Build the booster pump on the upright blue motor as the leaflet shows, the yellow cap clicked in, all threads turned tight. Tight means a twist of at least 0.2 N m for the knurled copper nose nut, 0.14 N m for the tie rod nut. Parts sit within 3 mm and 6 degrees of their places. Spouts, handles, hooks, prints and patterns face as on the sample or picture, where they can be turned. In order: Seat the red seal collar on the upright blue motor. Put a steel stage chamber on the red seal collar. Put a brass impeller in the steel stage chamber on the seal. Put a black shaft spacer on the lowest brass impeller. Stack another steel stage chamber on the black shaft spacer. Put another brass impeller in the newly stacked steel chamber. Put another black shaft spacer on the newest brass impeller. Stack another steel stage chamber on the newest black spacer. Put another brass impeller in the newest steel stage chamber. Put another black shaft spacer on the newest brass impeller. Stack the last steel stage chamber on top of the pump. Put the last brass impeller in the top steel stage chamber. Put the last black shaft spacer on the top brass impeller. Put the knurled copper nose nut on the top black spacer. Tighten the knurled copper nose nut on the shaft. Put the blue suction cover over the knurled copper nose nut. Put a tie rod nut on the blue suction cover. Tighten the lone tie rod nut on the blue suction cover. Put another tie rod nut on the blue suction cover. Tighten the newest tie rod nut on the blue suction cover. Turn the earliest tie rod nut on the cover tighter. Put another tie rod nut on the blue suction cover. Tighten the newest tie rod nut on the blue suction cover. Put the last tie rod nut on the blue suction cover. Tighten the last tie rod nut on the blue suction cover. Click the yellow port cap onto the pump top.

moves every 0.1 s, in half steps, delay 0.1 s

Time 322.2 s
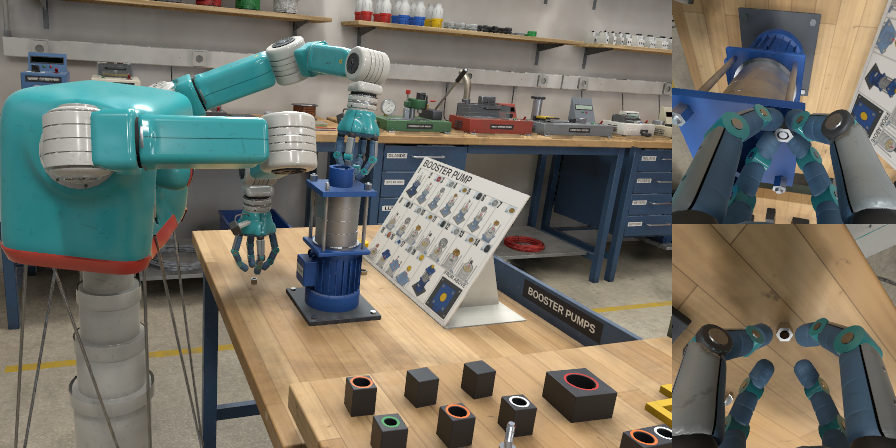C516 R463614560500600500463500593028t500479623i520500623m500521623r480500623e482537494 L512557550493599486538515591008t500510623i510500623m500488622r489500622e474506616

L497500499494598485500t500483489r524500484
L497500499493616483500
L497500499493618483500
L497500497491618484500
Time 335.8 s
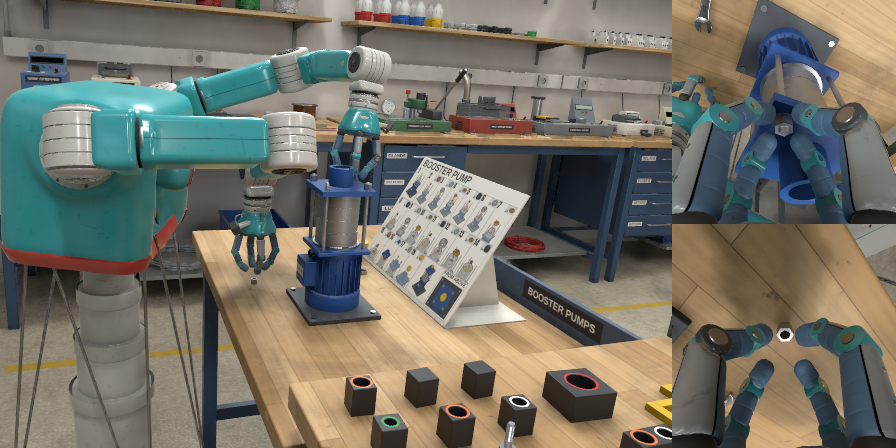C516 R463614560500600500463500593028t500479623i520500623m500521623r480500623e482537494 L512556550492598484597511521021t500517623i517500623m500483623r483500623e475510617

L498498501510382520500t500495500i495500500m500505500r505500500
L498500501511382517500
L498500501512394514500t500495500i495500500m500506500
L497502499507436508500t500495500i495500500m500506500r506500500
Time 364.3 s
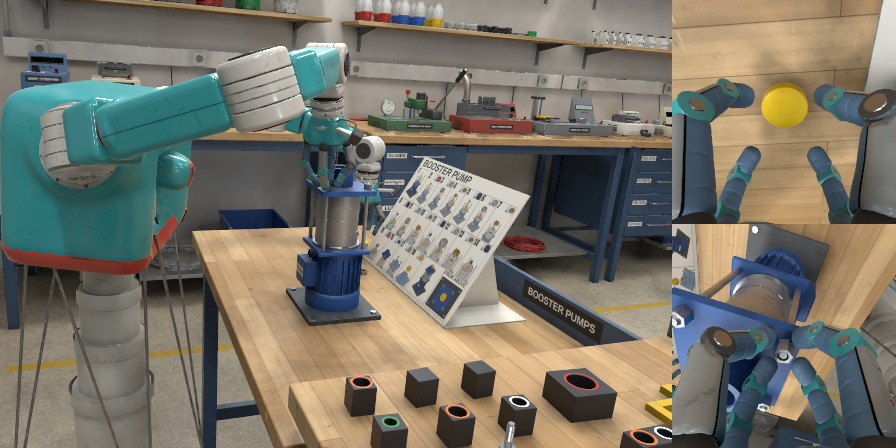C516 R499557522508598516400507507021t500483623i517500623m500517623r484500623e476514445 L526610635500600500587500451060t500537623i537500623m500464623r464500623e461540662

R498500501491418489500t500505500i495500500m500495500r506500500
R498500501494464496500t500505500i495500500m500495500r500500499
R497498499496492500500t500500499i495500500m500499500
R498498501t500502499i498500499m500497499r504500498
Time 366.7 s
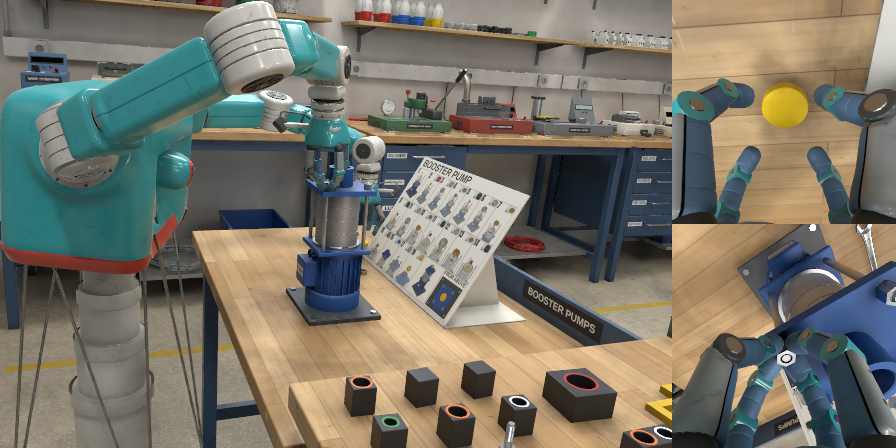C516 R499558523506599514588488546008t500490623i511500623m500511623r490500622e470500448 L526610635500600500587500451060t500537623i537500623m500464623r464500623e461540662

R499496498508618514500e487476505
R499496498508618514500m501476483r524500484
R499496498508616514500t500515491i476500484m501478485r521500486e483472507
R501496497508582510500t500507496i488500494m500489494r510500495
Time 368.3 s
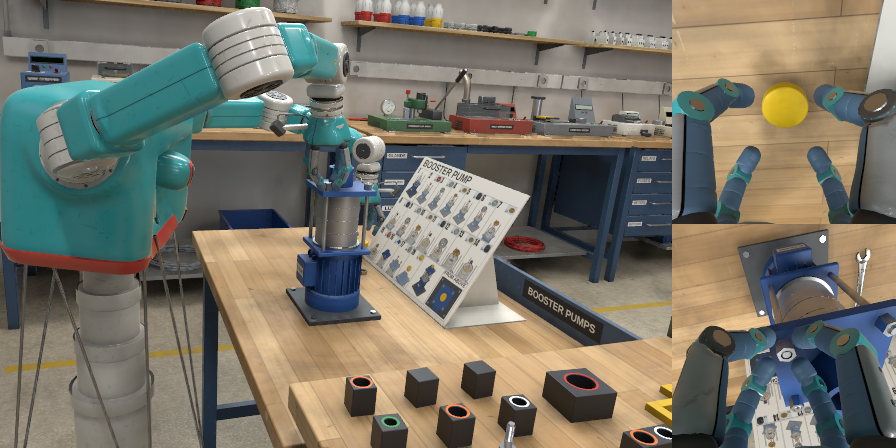C516 R499557522508598517537481591021t500482623i518500623m500517623r483500623e472504445 L526610635500600500587500451060t500537623i537500623m500464623r464500623e461540662

R496496502490384480500
R498498501490384480500e509520501
R498498501490382480500
R498498501492382480500
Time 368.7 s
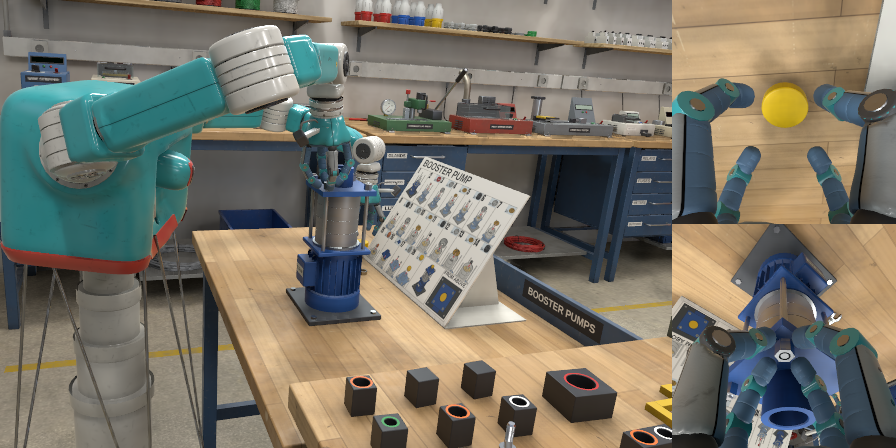C516 R499557522508598517462488592021t500483623i517500623m500517623r483500623e473508445 L526610635500600500587500451060t500537623i537500623m500464623r464500623e461541662

R498498501492382480500e508520499
R497498499490384480500
R496496502490382480500t500501500i499500500m500499500r501500500e506516500
R498500501491384482500t500504500i495500500m500496500r504500500
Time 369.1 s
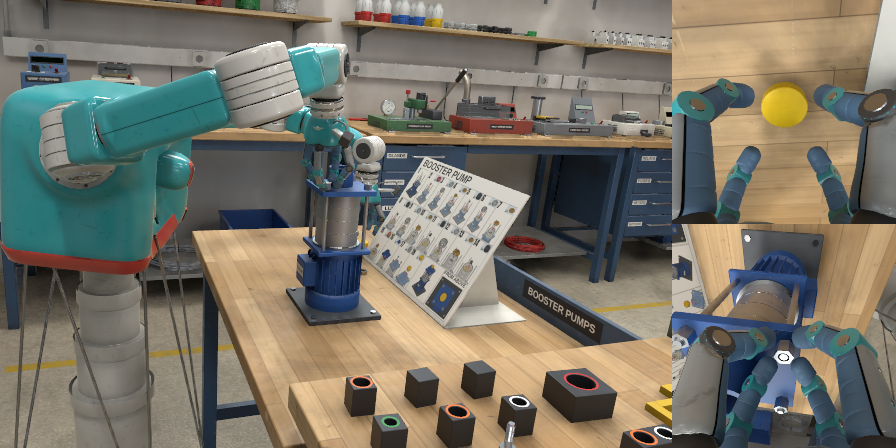C516 R499557522508598517404503528021t500483623i517500623m500517623r483500623e475512444 L526610635500600500587500451060t500537623i537500623m500464623r464500623e461540662

R497502499489384483500r505500500e507514506
R497502499491418489500t500504500i495500500m500496500r505500500
R498500501494464496500t500504500i495500500m500496500r505500500
Rt500499500i495500500m500496500r500500499
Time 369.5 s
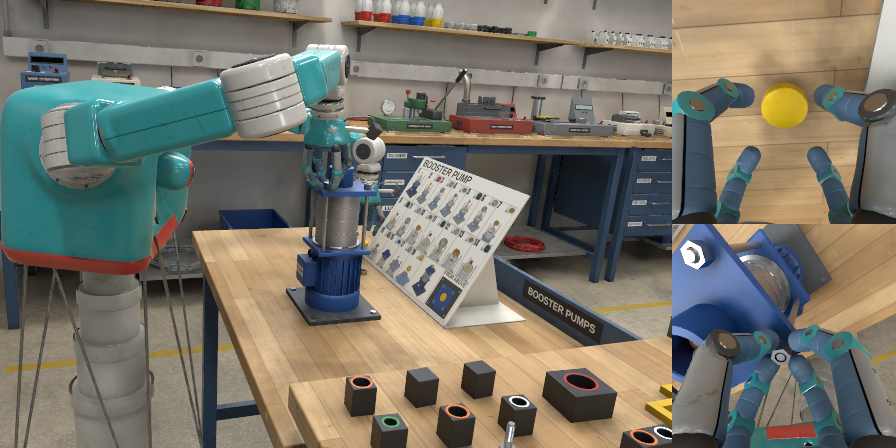C516 R499557522507599515413513453015t500486623i513500623m500514623r487500623e476515445 L526610635500600500587500451060t500537623i537500623m500464623r464500623e461541662

Rt500499500i495500500m500497500r499500499
Rt500505498i493500497m500494497r508500496
Rt500513494i484500490m500485491r519500491
Rt500517490i478500484m500478485r525500485
R498498501502534504500t500513493i483500488m500483489r520500488
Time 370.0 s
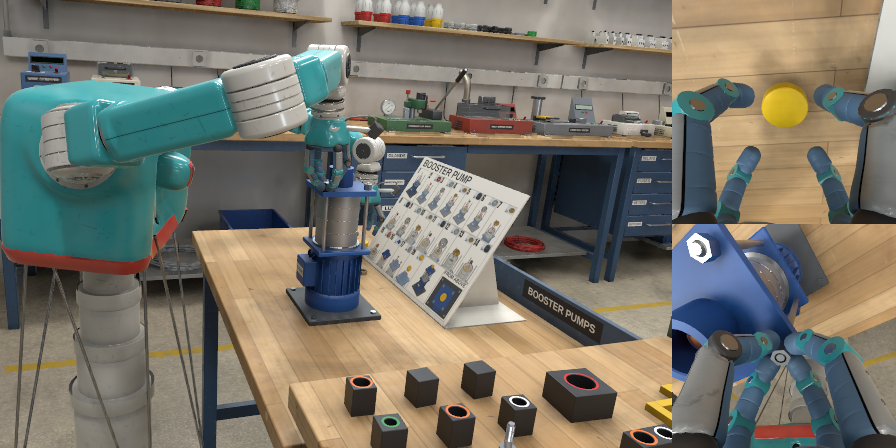C516 R499558522507599514414513450010t500487623i510500623m500511623r488500623e477515446 L526610635500600500587500451060t500537623i537500623m500464623r464500623e461541662

R496498502505582511500r521500488
R496496502508610514500t500513492i482500488m500482488r524500485e492480497
R498496501509616516500t500515491i480500486m500479486r526500483
R498496501509618516500t500516490i479500485m500478485r528500481
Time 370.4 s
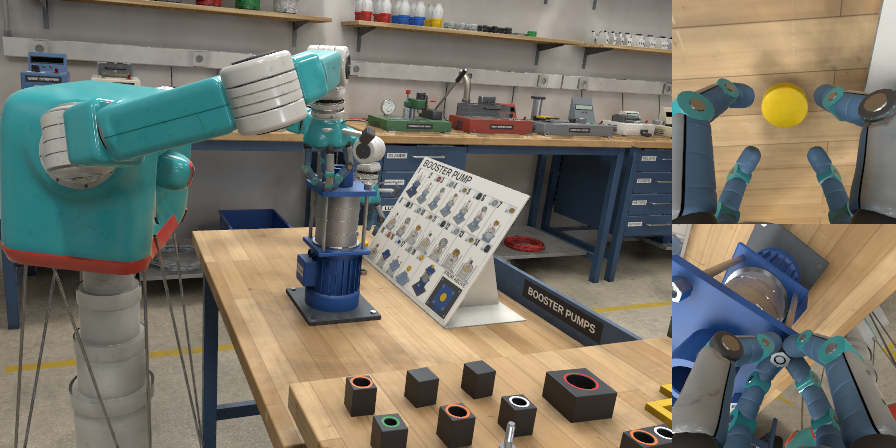C516 R499558522507599514400507498008t500488622i508500622m500510622r488500623e476513446 L526610635500600500587500451060t500537623i537500623m500464623r464500623e461540662

R500496500507618517500t500513493i483500489m500482489r524500485e492478501
R500496500507618517500t500512494i484500490m500483489r523500486
R500496500509620516500t500513493i482500488m500480487r525500484
R502496499509618516500t500515491i479501486m500477484r528501480
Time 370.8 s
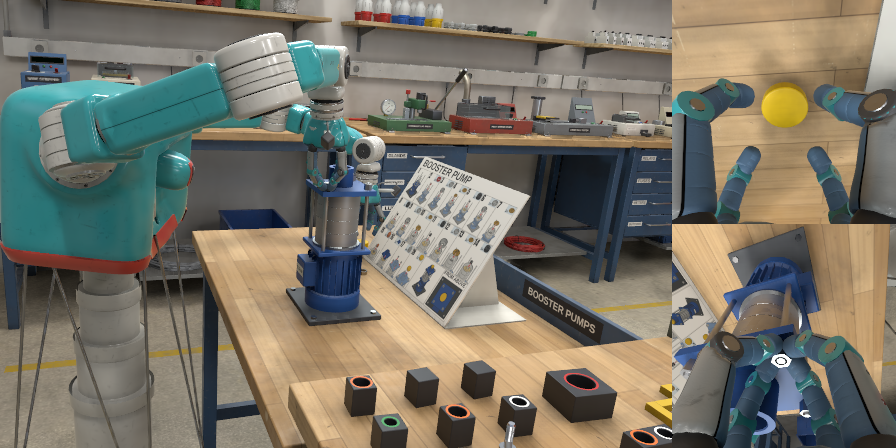C516 R499558522507599514435494576008t500489622i508500622m500511622r488500623e474509446 L526610635500600500587500451060t500537623i537500623m500464623r464500623e461540662

R502496499507618517500i479501486r529501480e491478504
R503496497507618517500i479501486r529501480
R503496497509620516500i479501485r528501480e490478502
R502496495509618516500
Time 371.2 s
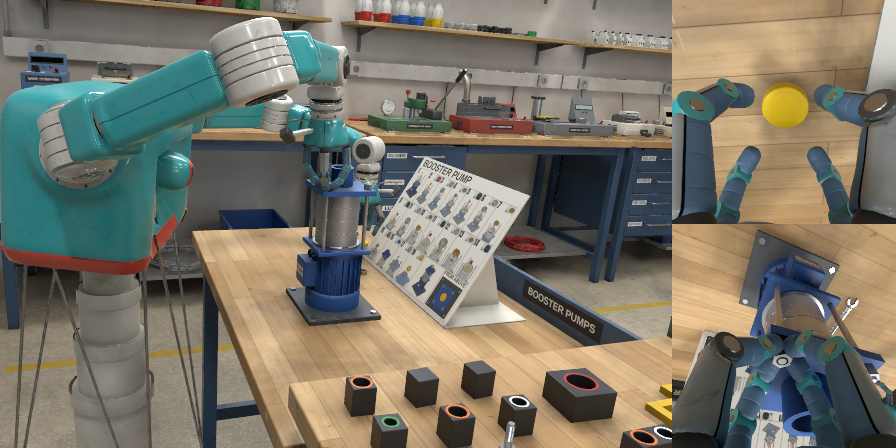C516 R499558523507599514529485595008t500490622i508500622m500511623r488500623e472504447 L526610635500600500587500451060t500537623i537500623m500464623r464500623e461540662

R502496495509618516500i479501485m500476483r528501480e488474503
R502496495507620517500i479501486r528501481
R501496493507620517500i479502485r528502480
R501496493509618516500i479502485m500477484r527502481e486476502
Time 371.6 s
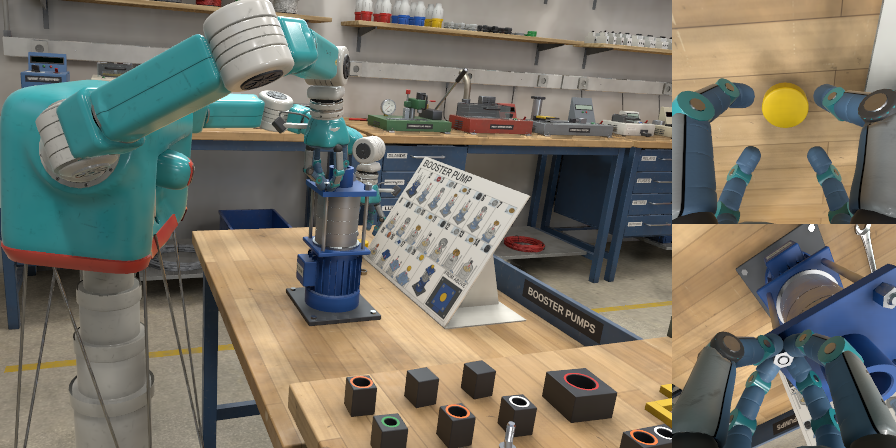C516 R499558523507599514588487546008t500489622i509500622m500511623r488500623e470500448 L526610635500600500587500451060t500537623i537500623m500464623r464500623e461540662

R500496494509618516500i478502484r527502481
R500496494509618516500i477502484m500476483r527502482e483472505
R500496494509618516500t500514492i479502486m500478485r524502484
R498494494506584510500t500507496i490501494m500490494r512501494
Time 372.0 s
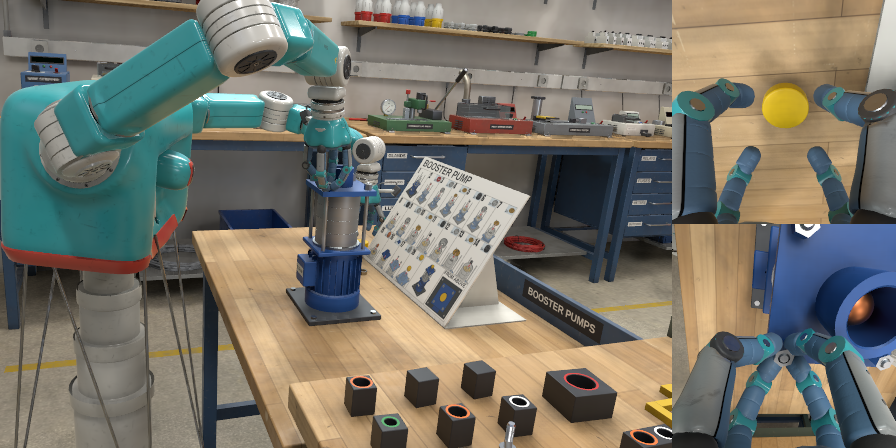C516 R499558523507599514592499461009t500489622i510500623m500511622r489500622e468494449 L526610635500600500587500451060t500537623i537500623m500464623r464500623e461540662

R498494494t500500499i500500499m500501500r499500500
R498492494502472495500t500499499i502500499m500502500r498500500
R498490496498418486500t500498499i502500499m500503500r497500500e504516483
R499492498494390481500t500497500i503500500m500504500r496500500e509520485
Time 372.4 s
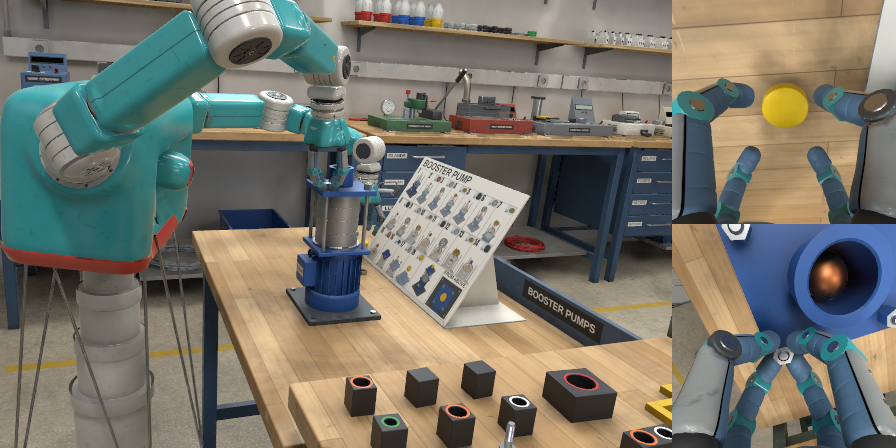C516 R499557523507599515578504437013t500486623i512500623m500512623r488500623e466493449 L526610635500600500587500451060t500537623i537500623m500464623r464500623e461540662

R496494502492382480500t500494500i507500499m500506500r494500500e513524488
R496498500492382480500i507500500m500506501
R497498499490382480500t500499501i503500500m500502501r498500501
R500498500490384480500i500500501e511522495
